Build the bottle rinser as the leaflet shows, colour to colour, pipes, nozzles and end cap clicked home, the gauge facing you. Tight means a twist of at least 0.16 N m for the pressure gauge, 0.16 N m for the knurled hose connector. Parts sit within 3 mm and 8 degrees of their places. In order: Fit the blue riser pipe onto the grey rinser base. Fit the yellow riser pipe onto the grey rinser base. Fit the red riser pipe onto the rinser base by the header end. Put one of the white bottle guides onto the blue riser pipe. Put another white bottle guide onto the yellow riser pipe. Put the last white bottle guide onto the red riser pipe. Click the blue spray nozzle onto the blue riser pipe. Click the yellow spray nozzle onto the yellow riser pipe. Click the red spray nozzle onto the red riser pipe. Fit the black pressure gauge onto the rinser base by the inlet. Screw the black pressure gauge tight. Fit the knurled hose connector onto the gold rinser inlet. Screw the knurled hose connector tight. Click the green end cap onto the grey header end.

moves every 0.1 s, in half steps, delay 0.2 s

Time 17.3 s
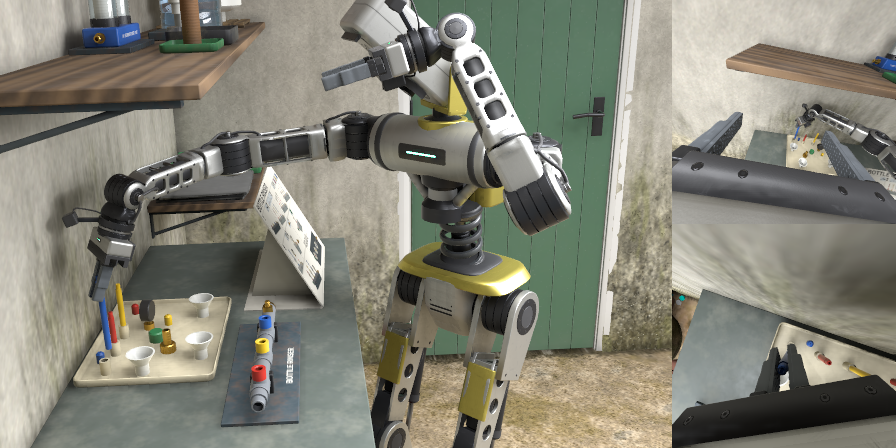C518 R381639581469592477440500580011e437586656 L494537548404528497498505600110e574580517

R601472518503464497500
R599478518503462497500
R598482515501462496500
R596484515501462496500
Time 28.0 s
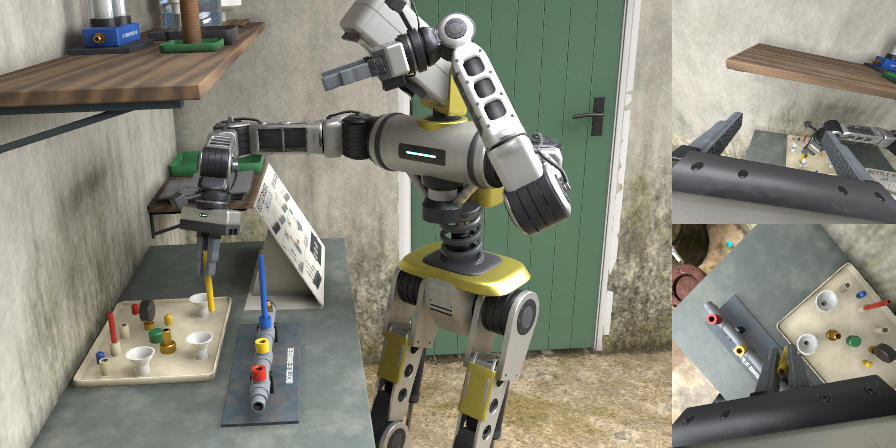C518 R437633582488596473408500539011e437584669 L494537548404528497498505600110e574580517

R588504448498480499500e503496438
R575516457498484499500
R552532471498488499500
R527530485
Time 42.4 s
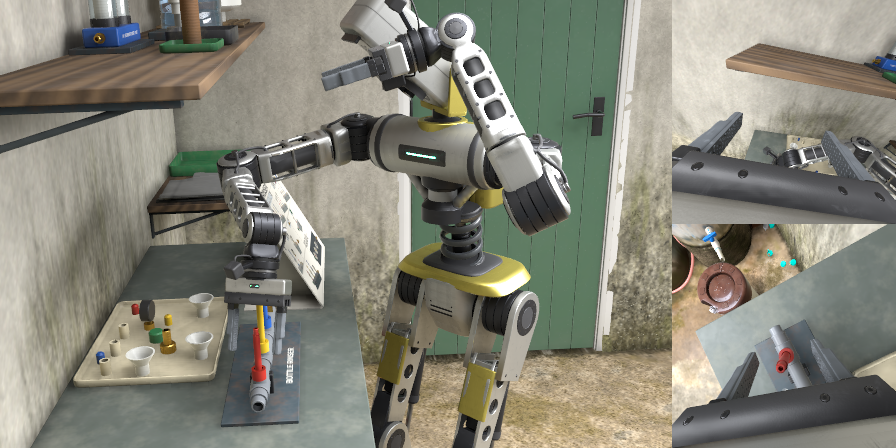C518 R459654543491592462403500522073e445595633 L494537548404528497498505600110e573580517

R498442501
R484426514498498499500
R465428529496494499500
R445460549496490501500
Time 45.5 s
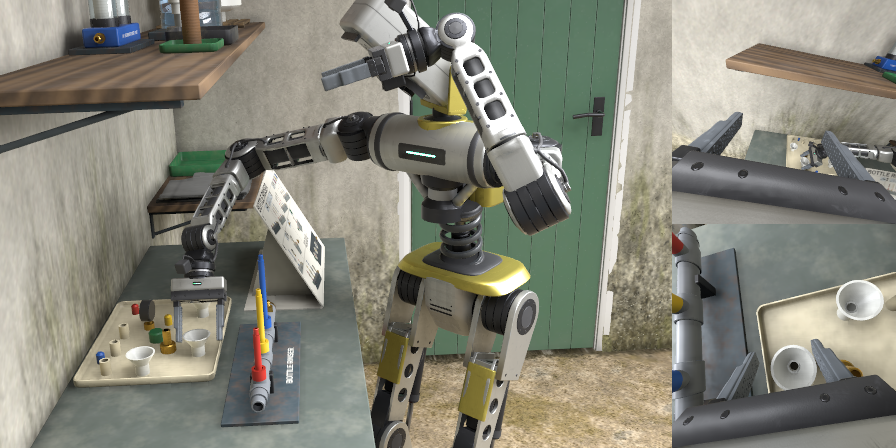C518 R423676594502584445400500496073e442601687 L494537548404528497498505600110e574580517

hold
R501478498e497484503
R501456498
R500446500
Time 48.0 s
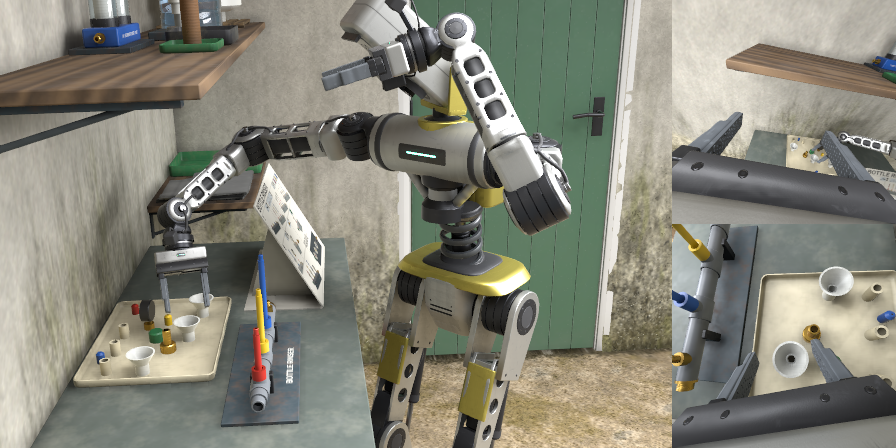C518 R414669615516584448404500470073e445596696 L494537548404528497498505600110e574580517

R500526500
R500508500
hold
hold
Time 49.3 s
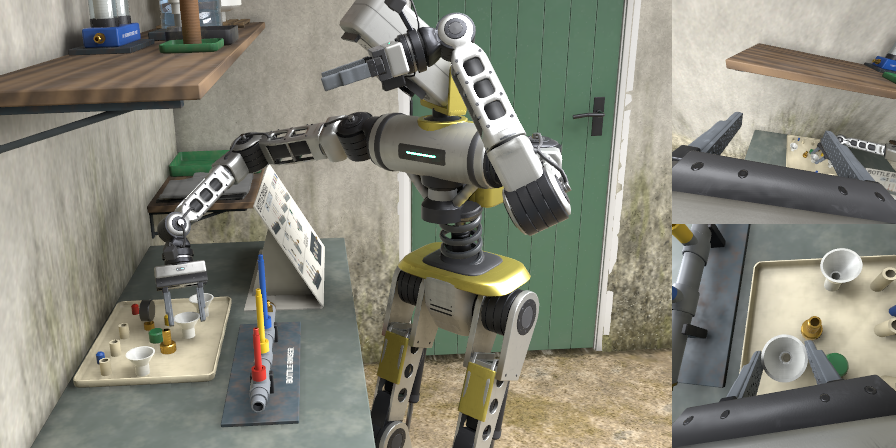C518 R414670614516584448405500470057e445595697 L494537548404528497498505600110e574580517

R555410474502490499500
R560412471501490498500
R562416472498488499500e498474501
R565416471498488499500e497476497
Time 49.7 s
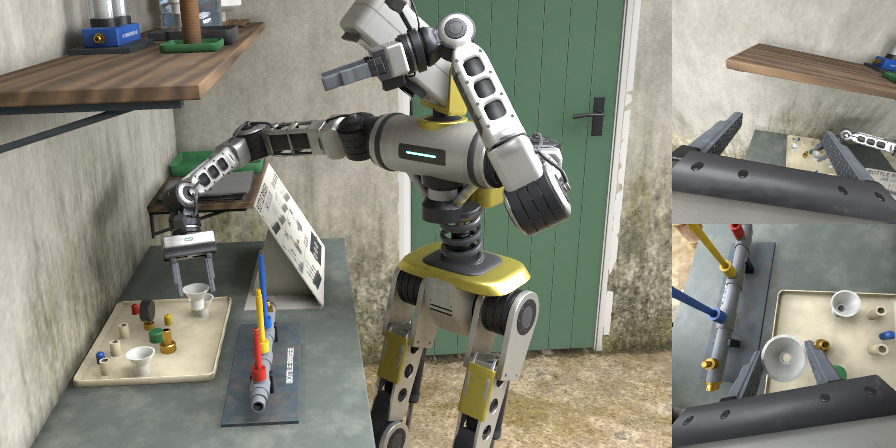C518 R424651609519584450407500464057e446590700 L494537548404528497498505600110e574580517

R565416471501488498500e494486490
R566418473501486498500
R566420473500488500500
R570422474500490500500
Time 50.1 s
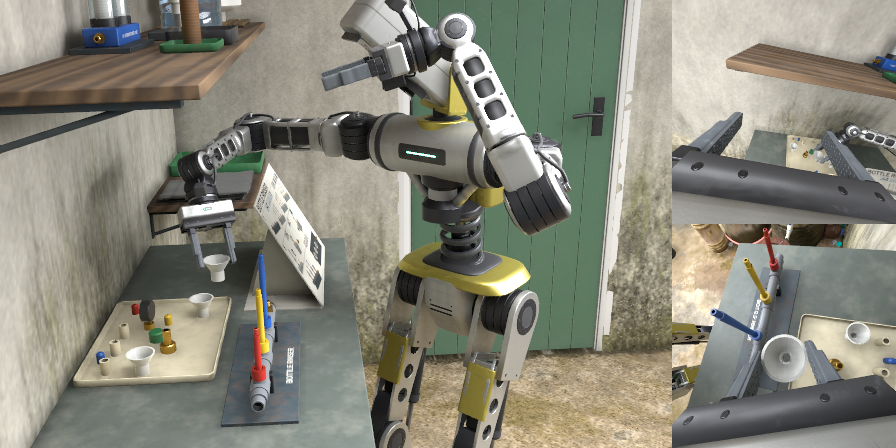C518 R438632603524584452410500456057e445586699 L494537548404528497498505600110e574580517

R574424475499490498500
R567446477499490498500
R552482484
R534504491500496500500
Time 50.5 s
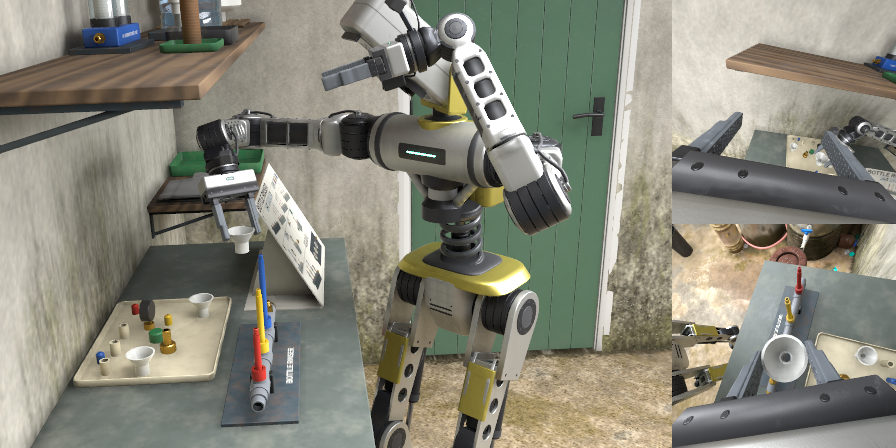C518 R453616598528584453414500449057e442584693 L494537548404528497498505600110e574580517

hold
hold
hold
hold
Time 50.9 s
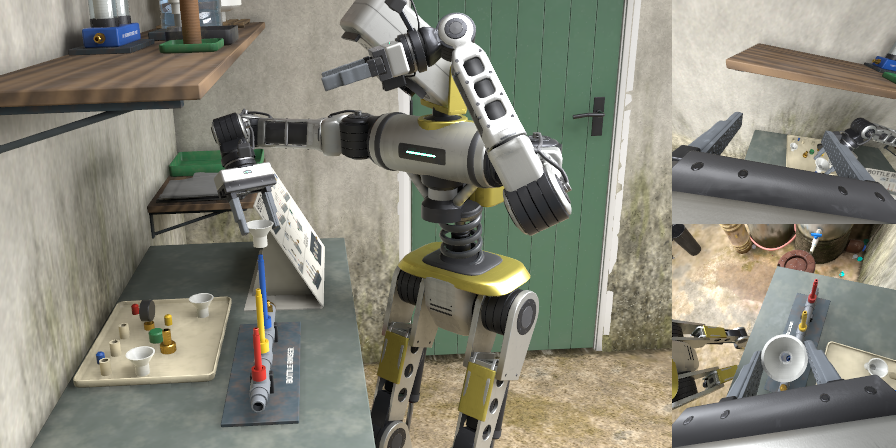C518 R459615596529584454416500446057e442584692 L494537548404528497498505600110e574580517

R499512502
R499524504
R499530504
R499532502
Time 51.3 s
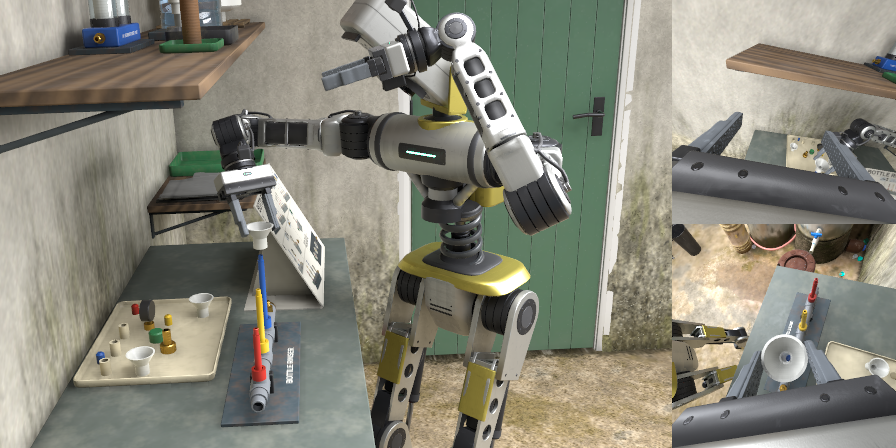C518 R459618597529584454415500447057e442585693 L494537548404528497498505600110e574580517

R500536500
R500542500
R500550500
R500558500
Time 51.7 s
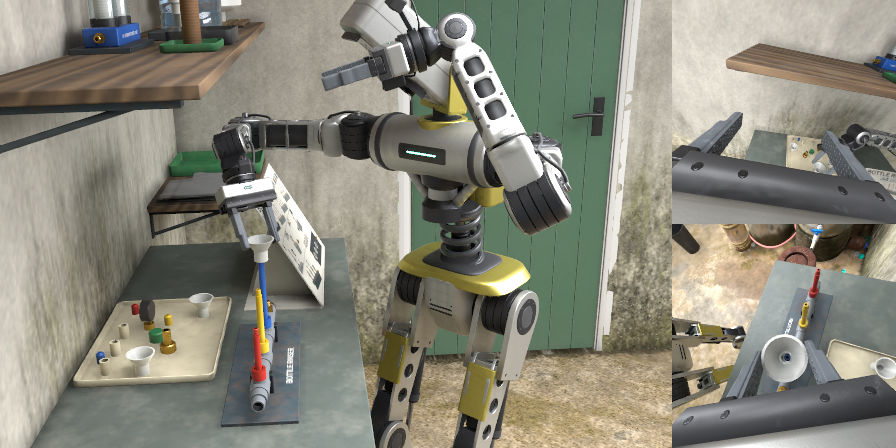C518 R459626597529584454415500447057e442587694 L494537548404528497498505600110e574580517

R500562500
R502562501
R501562502
R501562502e499506496
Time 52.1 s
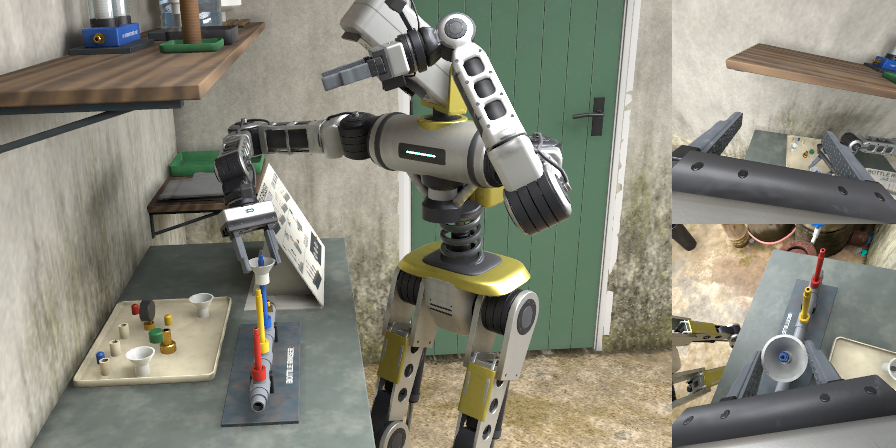C518 R459639597529584454415500447057e443590694 L494537548404528497498505600110e574580517

R502560501e498508493
R501554502
R501542502
R501530502
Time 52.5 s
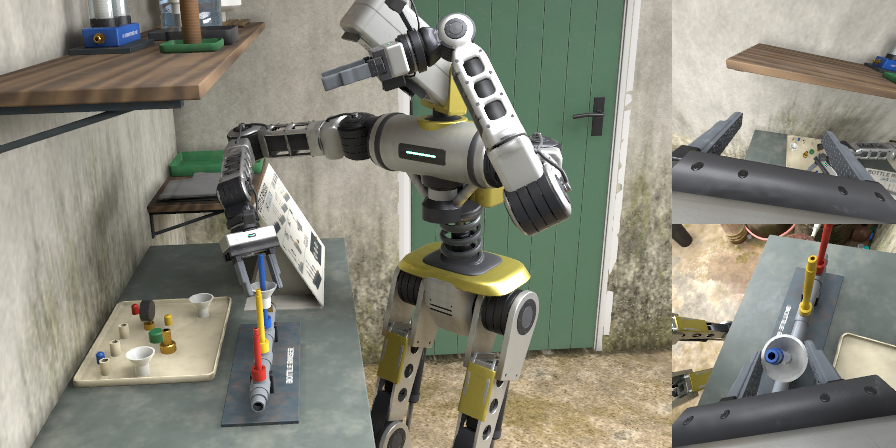C518 R459652597529584454415500447057e443593693 L494537548404528497498505600110e574580517

R501516502
hold
hold
R501502502502500499516
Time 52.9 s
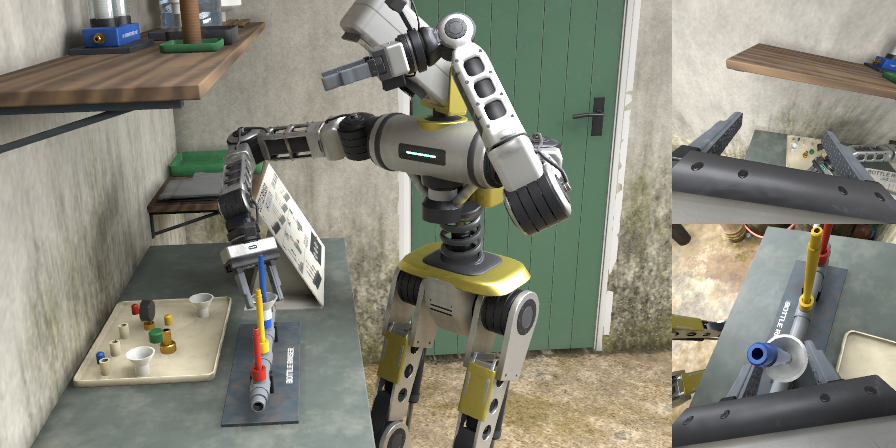C518 R459656597529584453415499447057e443594693 L494537548404528497498505600110e574580517

hold
hold
hold
R494484507
R486458521
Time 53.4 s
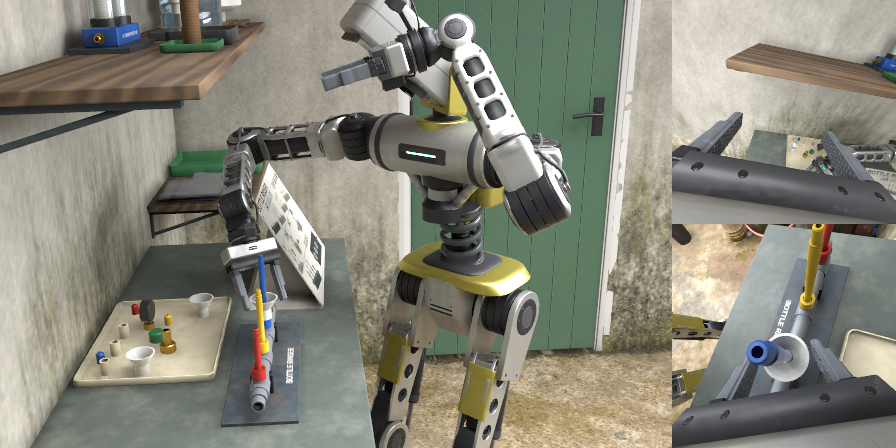C518 R459656597529584454415500447073e443594692 L494537548404528497498505600110e574580517

R470448541502502501500
R451458561504506501500
R437480576508508502500
R429504582509510505500
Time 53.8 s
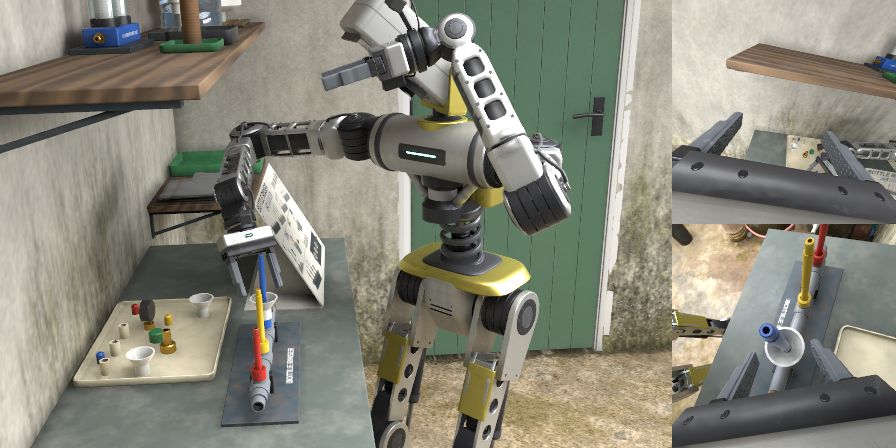C518 R455648603528585455415501448073e446589701 L494537548404528497498505600110e574580517

R427520581511512505500
R425528581511514505500
R425532581511516505500
R425534581511516505500
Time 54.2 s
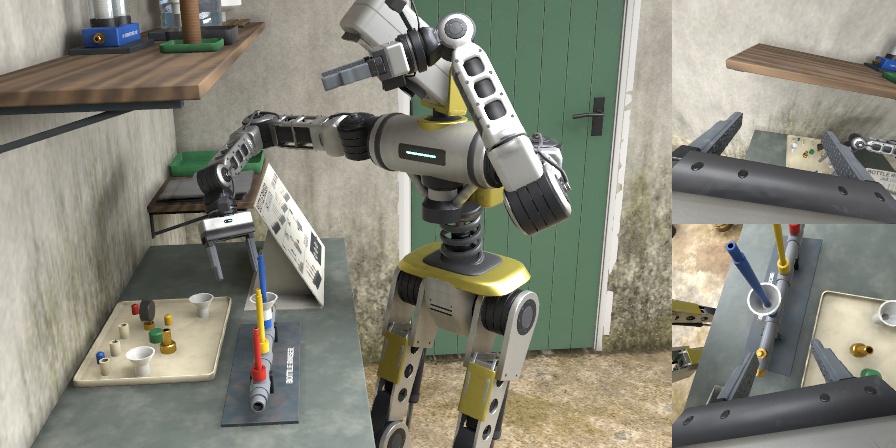C518 R439649621522588459411501455073e452586711 L494537548404528497498505600110e574580517

R428538577511514505500
R431542574509512505500
R443546563507510504500
R461550543505508504500
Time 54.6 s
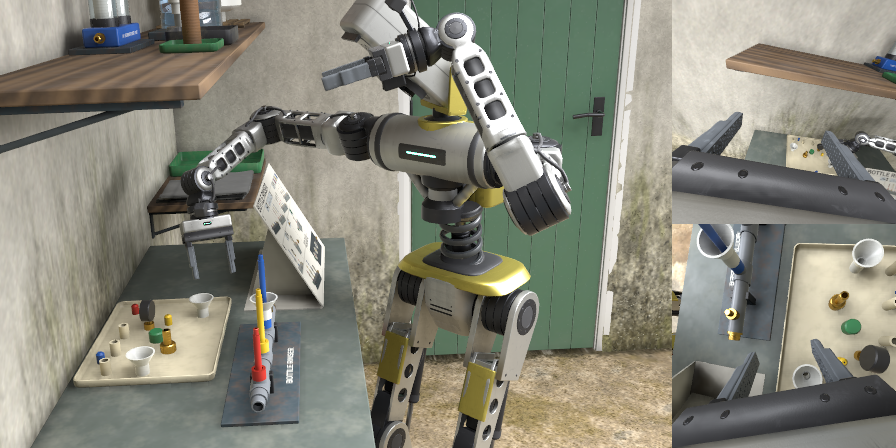C518 R423657638515592463406501465073e455584714 L494537548404528497498505600110e574580517

R479540523
R491518508
hold
R500500500502502501500
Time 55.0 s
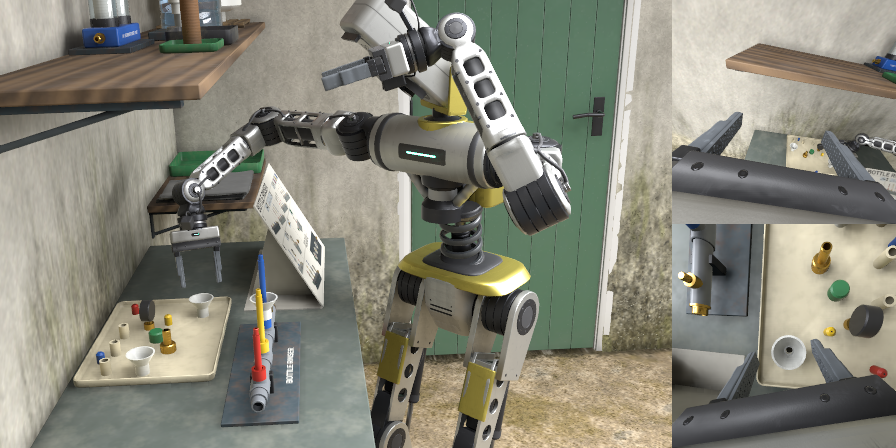C518 R416666646512593465405501470073e454585714 L494537548404528497498505600110e574580517

hold
hold
hold
R499526498499498502500
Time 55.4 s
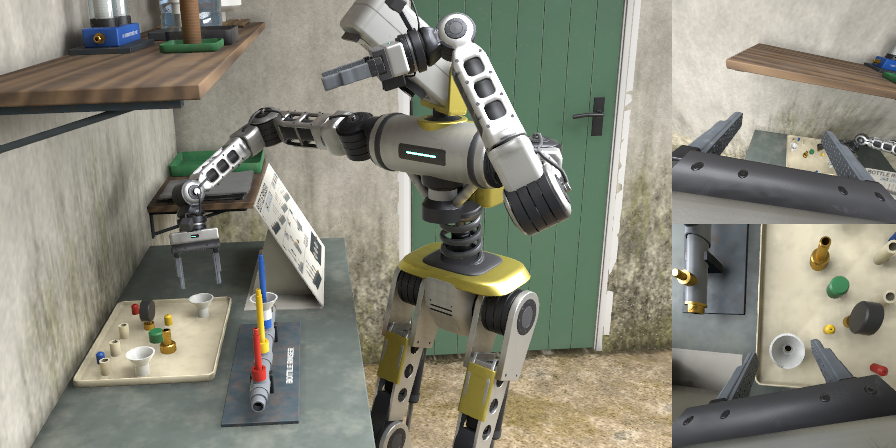C518 R416666646511593466404501470073e454585714 L494537548404528497498505600110e574580517

R497550495
R499554498
R500540500
R502522501
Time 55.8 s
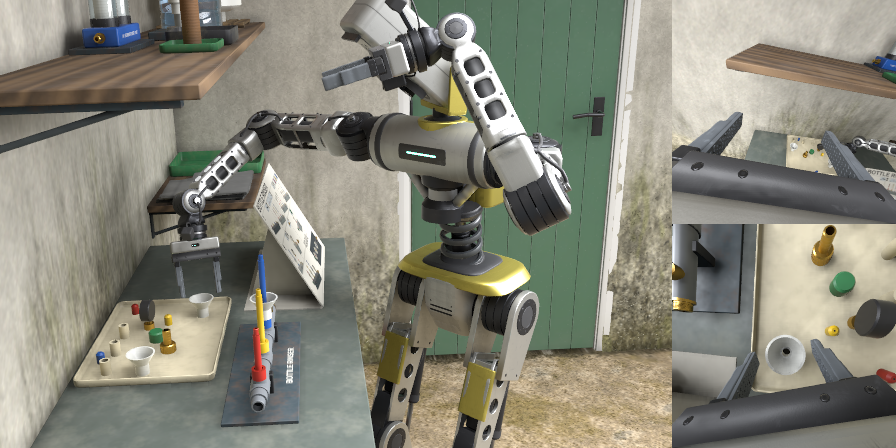C518 R415674646511593466405500470073e452588711 L494537548404528497498505600110e574580517

hold
hold
hold
R500500500500500500477
hold
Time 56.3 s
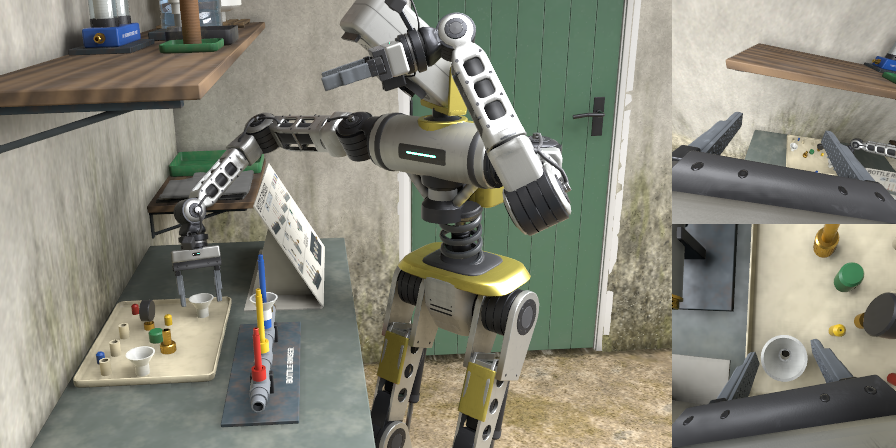C518 R416677646511593466405500470073e452589710 L494537548404528497498505600110e574580517

hold
hold
R499486498
R498460493500500500492
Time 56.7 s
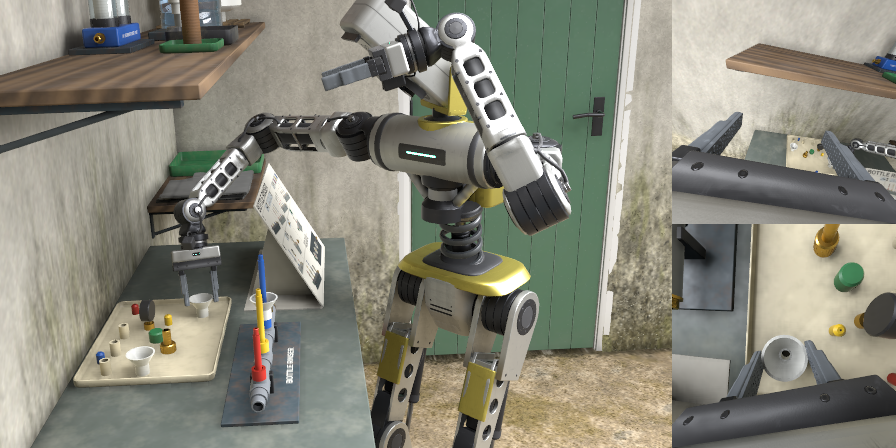C518 R415677646511593466405500470056e452589710 L494537548404528497498505600110e574580517

R496436478500502500500
R493426452500506500500
R494426434500508500500
R499428425500510500500
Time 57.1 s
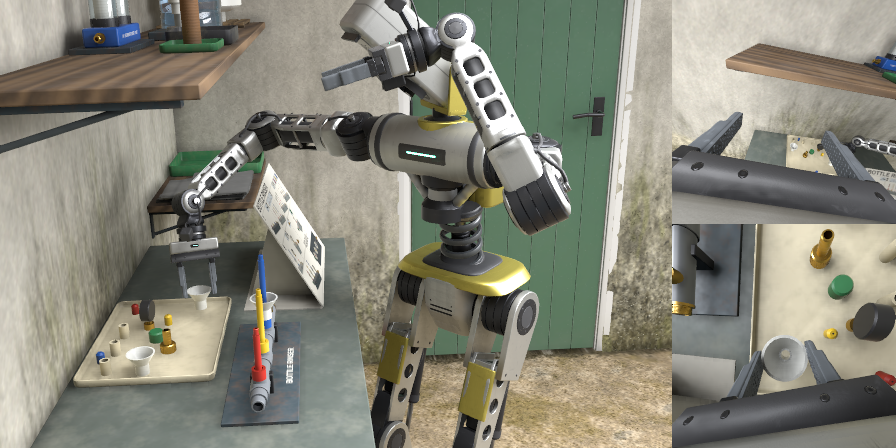C518 R415667642510593466404500471056e452587711 L494537548404528497498505600110e574580517

R505430423500512500500e477498471
R514434423500514500500
R518434422500516500500
R524436424502516501500
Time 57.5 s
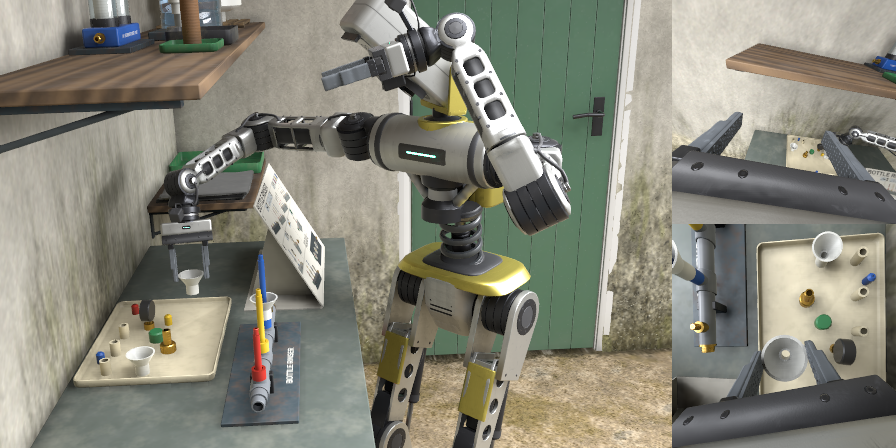C518 R415651626507593465402500479056e448587705 L494537548404528497498505600110e574580517

R528436423500516500500
R532438424500518500500
R536438425500518500500
R542440427500518500500e477484442
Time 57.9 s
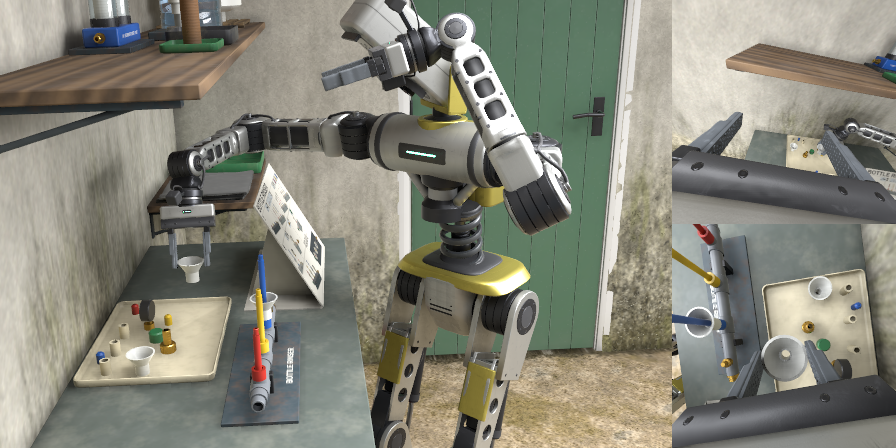C518 R421637609503594465400500491056e443587695 L494537548404528497498505600110e574580517

R545444428498518499500
R549444429498516499500
R555448430501516498500
R560452430500516500500
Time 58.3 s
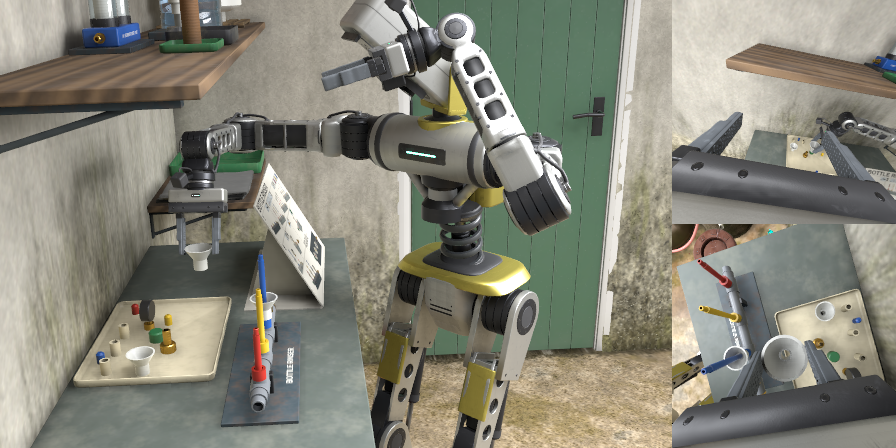C518 R430624593498594465400500505056e439584682 L494537548404528497498505600110e574580517

R565460431498514499500
R571468435498514499500
R574490444498512499500e502482434
R577518455498510499500
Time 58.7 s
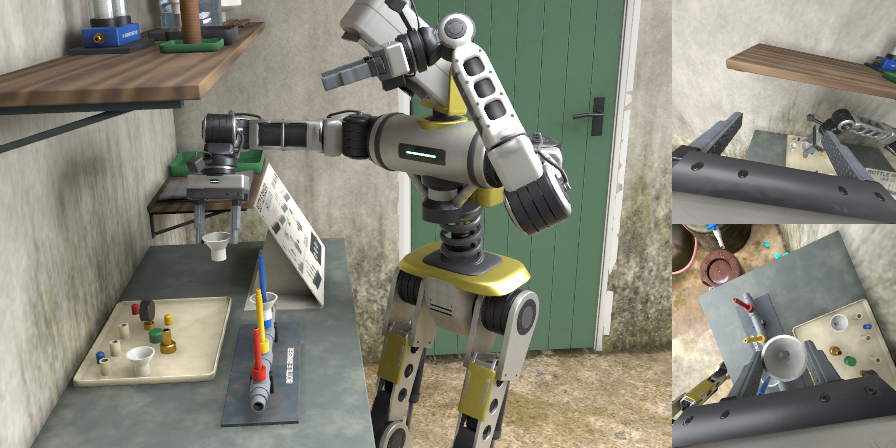C518 R443615578494594465401500516056e437580665 L494537548404528497498505600110e574580517

R564540472
R538550492500502500500
R516542502
R505520504
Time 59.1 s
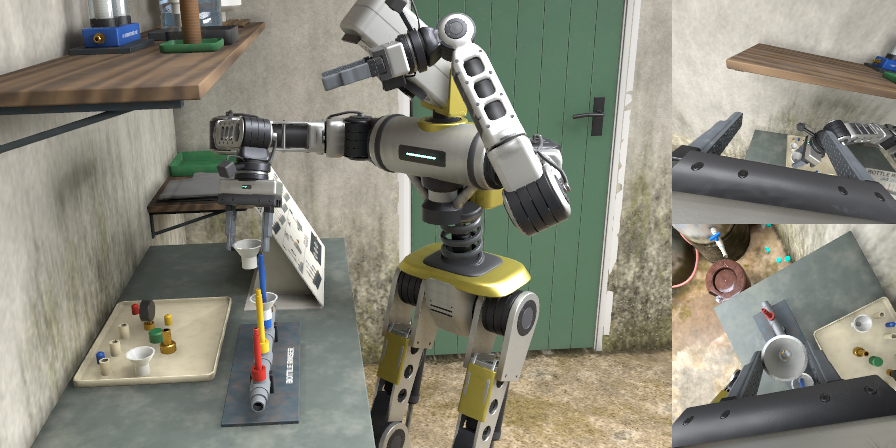C518 R458619570492593465402500522056e437581656 L494537548404528497498505600110e573580517

hold
hold
R500500500
R500510500
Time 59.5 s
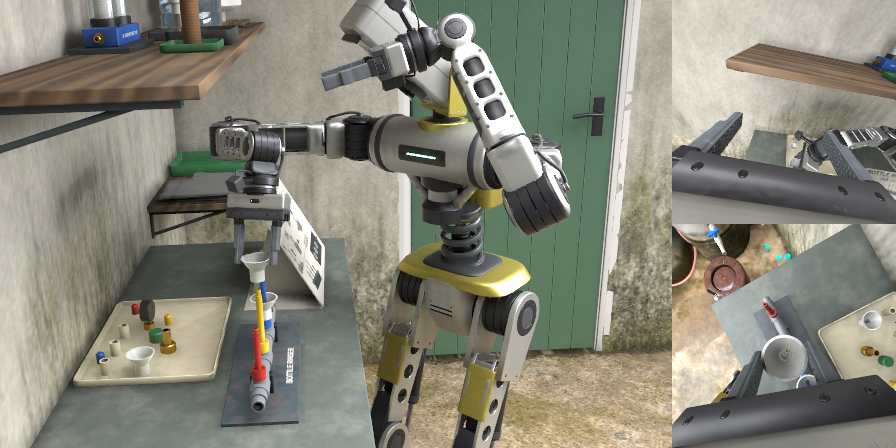C518 R459623571492593465402500522056e437582656 L494537548404528497498505600110e573580517

R502524501
R502534501502500499500
R500536500
R500542500
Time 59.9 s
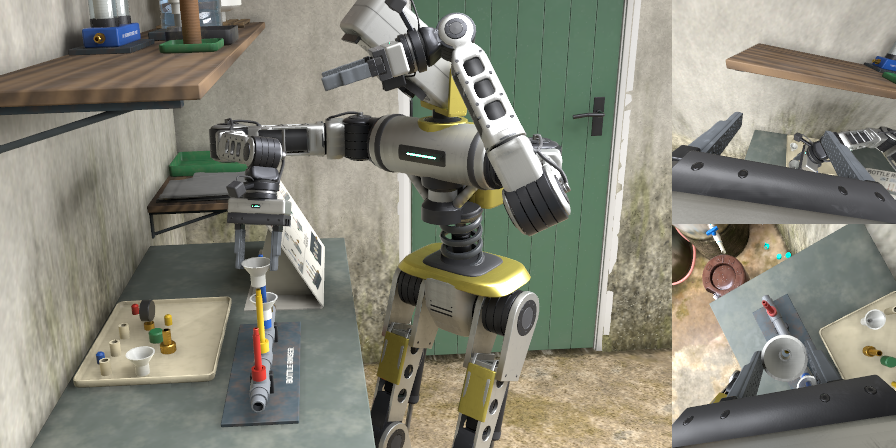C518 R459628571492594466402500522056e437584656 L494537548404528497498505600110e573580517

R500552500
R502562501
R502566501
R502568501
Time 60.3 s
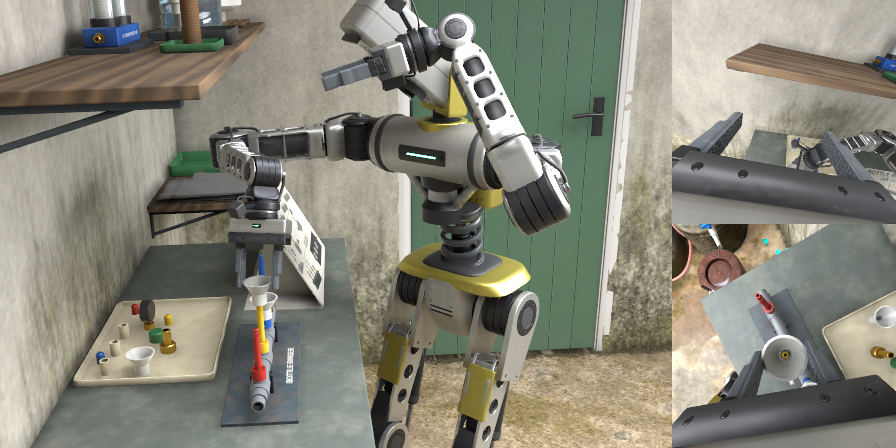C518 R459639570492594466402500522056e437589657 L494537548404528497498505600110e573580517

R502566501
R502556501
R501542502e502510499
R502524501e502506499
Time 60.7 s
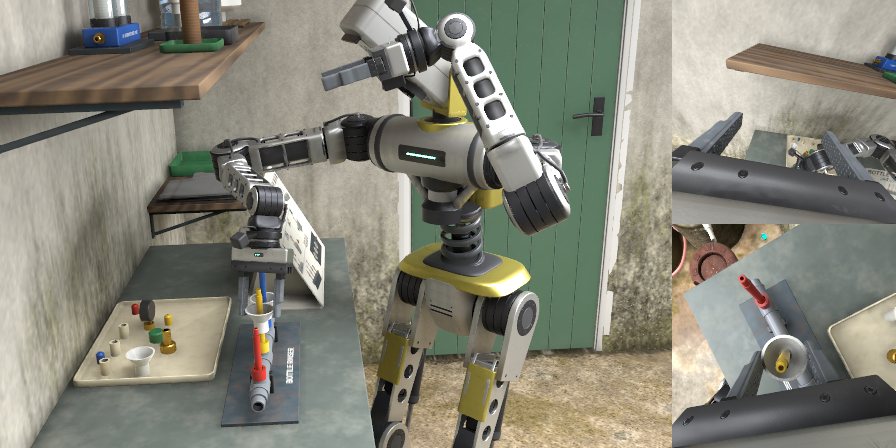C518 R459653570492594466403500522056e438595657 L494537548404528497498505600110e573580517

R502510501e502504499
hold
hold
hold
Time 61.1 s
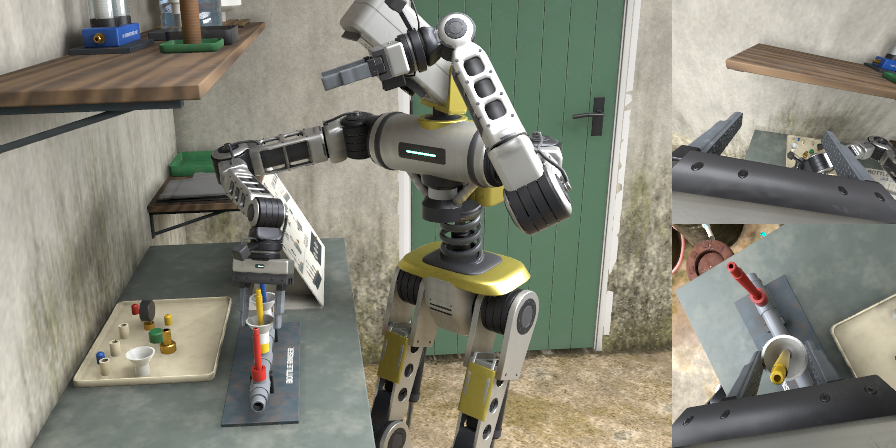C518 R459656570492594466403500522056e438596657 L494537548404528497498505600110e574580517

R502502501501500498517
hold
hold
hold
R500484506
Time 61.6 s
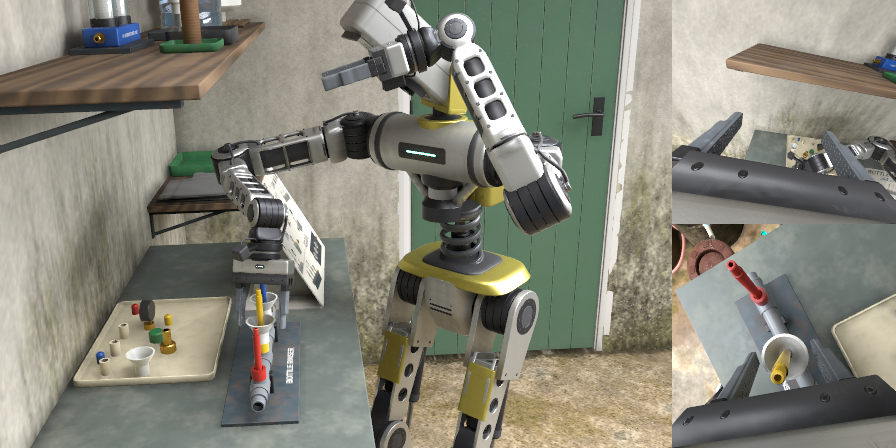C518 R459656571493594466402501522073e439596657 L494537548404528497498505600110e574580517

R502458515
R502430521
R499414525500502500500
R483414524502510501500
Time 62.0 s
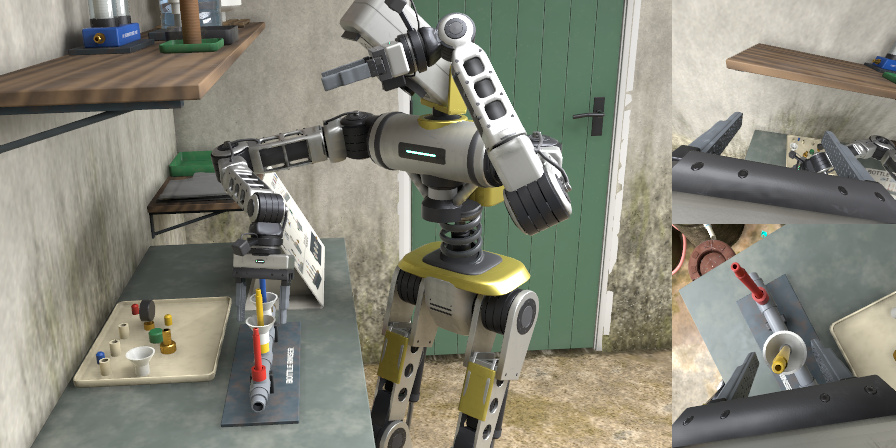C518 R460650573493594466402501522073e438593660 L494537548404528497498505600110e574580517

R453424518502520499500
R428450513502528499500
R412484510504532499500
R406508511502534501500
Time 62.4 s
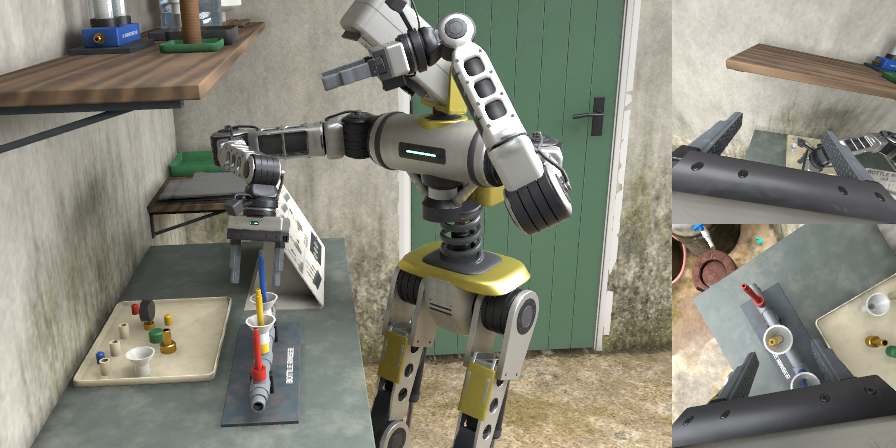C518 R453633577490594467405501532073e437586664 L494537548404528497498505600110e574580517

R410522510502536501500e500500508
R416530511502536501500
R418534510499536502500
R418542510499536504500
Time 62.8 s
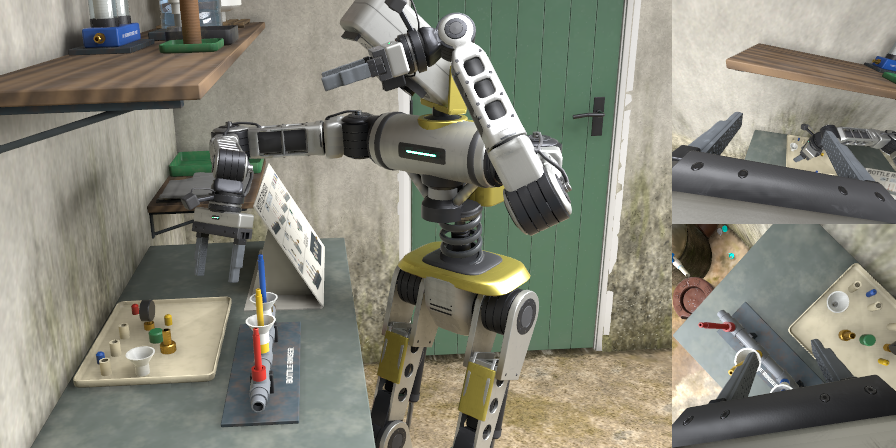C518 R433635579482595473417500556073e437586666 L494537548404528497498505600110e574580517

R418546510497534503500
R419554508497532503500
R420560504497532503500
R425566500499524502500
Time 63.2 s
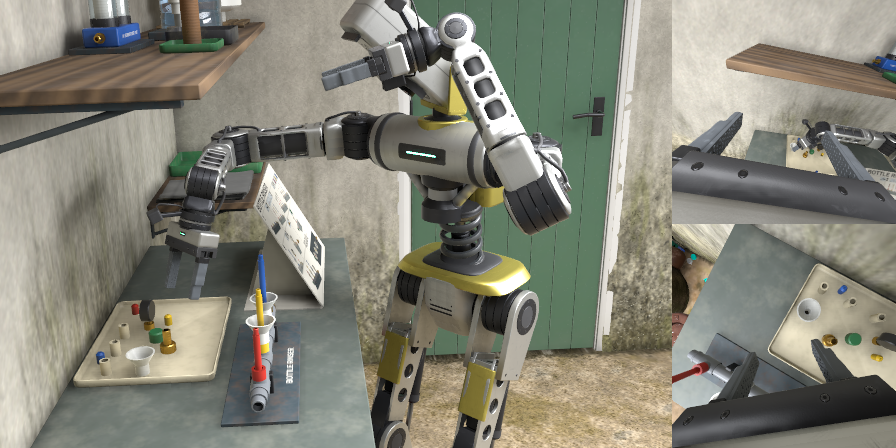C518 R416644582474594478434500575073e437590665 L494537548404528497498505600110e574580517

R431572495499514502500
R444568492
R460558493
R476538495
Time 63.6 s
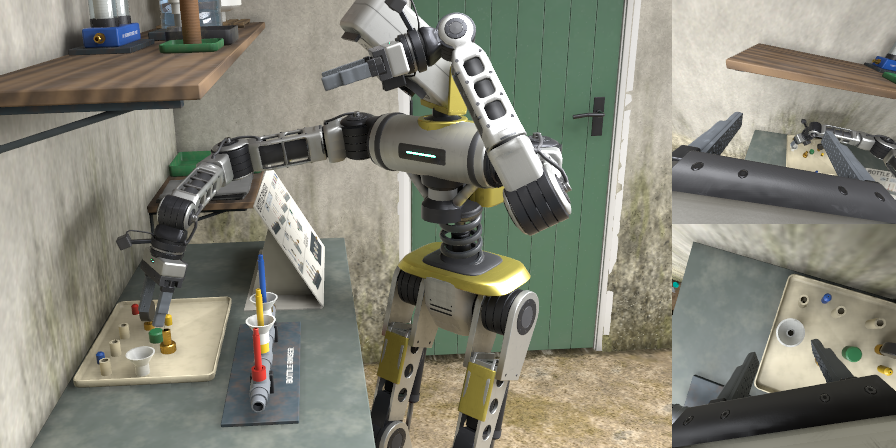C518 R400659582470594482447500585073e438597659 L494537548404528497498505600110e574580517

R490518497
hold
hold
R501524498
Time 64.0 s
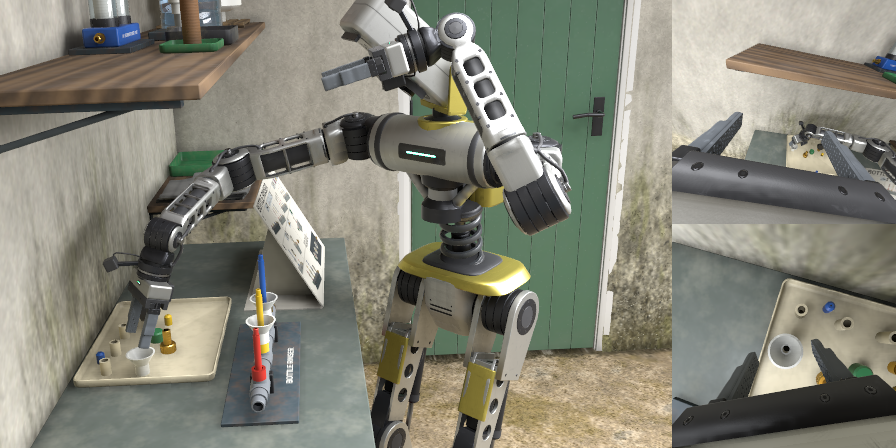C518 R395666581470594481447500585073e439599656 L494537548404528497498505600110e574580517

R499550498
R499554498
R499540498499500502500
R500522500
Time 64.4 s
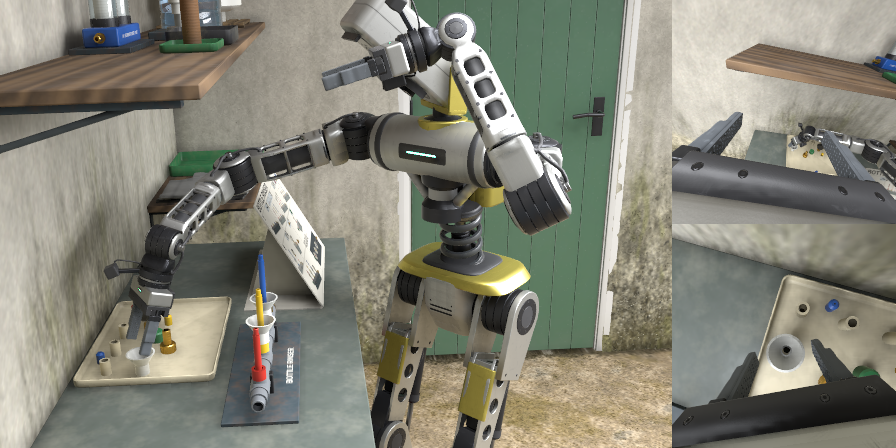C518 R395673580470594481447500585073e440603654 L494537548404528497498505600110e574580517

hold
hold
hold
R500500500500500500477
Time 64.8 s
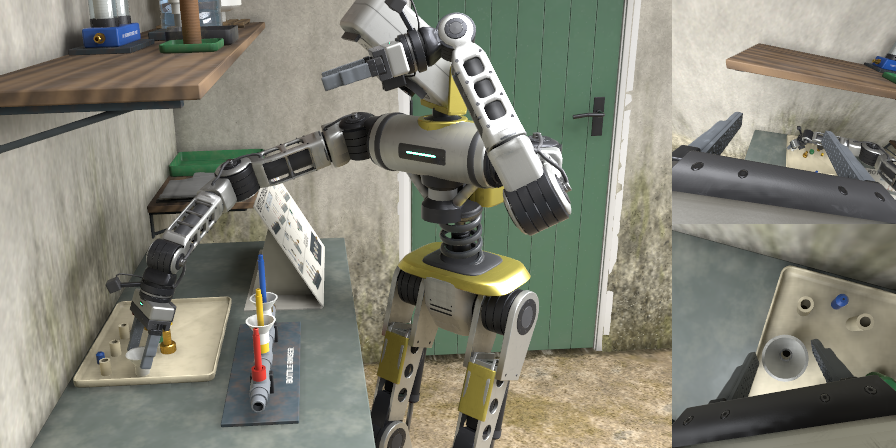C518 R395677580469593481447500585073e441604653 L494537548404528497498505600110e574580517

hold
hold
hold
R502484499500498500500
R505456497500496500494
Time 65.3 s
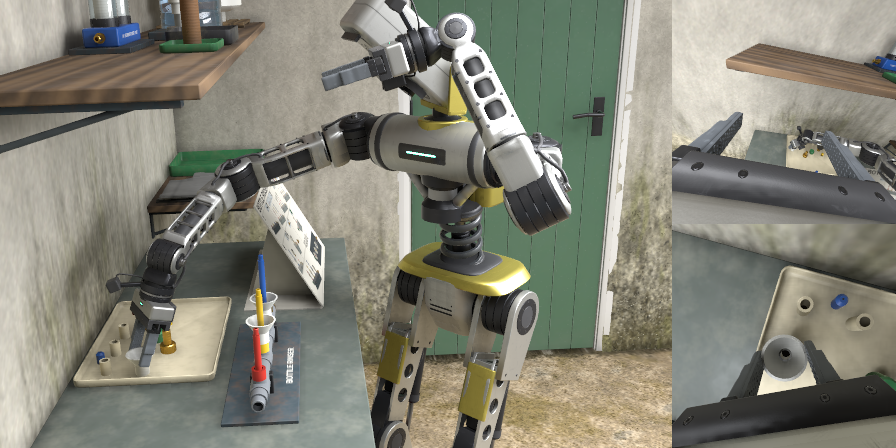C518 R395677580469593481447500585055e441604653 L494537548404528497498505600110e574580517

R517434490500492500500e489464516
R540426476501486498500
R560426465503480497500
R570432458503476497500
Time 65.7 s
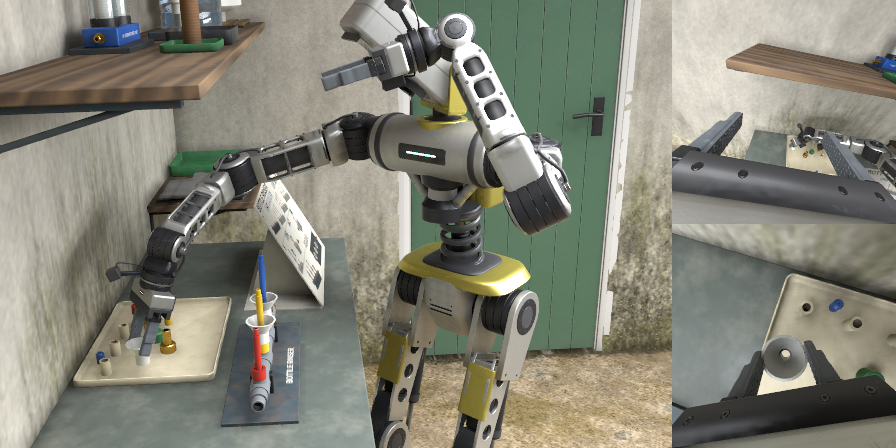C518 R398667579470593479443500582055e439598656 L494537548404528497498505600110e574580517

R577438457501472498500
R579442456501470498500
R580444454501470498500
R582444453501468498500
